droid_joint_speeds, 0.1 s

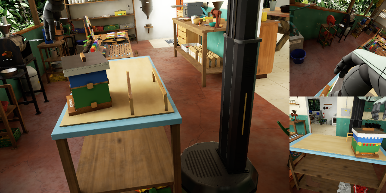R joints -19 70 33 -31 -89 83, 875 168 1253, 12 14 -98, 45 -89 -7, 50, tips 19 22 149, 31 91 150, 9 91 150, -14 48 80. Torso joints 837. Base. Camera 460 1326 1403, 0 -91 -40, -100 4 -8

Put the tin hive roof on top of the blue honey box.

[-0.11, -0.42, 0.92, 0.03, -0.35, -0.38, 0.54, 0.004, -0.024, 0.000, 0.000, 0.029, 0.000, 0.005, 0.030, -0.001, 0.000, 0.000, 0.000, 0.001, 0.000, 0.000, 0.00]
